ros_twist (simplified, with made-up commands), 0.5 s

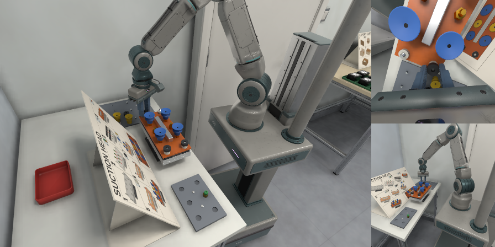R 481 -109 112, 0 -1 -100, 78 62 0, 25. Base. Camera 586 590 621, -30 -72 -63, -94 33 7

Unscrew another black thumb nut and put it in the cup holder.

twist: {linear: {x: -0.001, y: -0.003, z: 0.000}, angular: {x: 0.00, y: 0.00, z: -2.15}}
gripper: {position: 0.040}
cmd_vel: {linear: {x: 0.000, y: 0.000}, angular: {z: 0.000}}
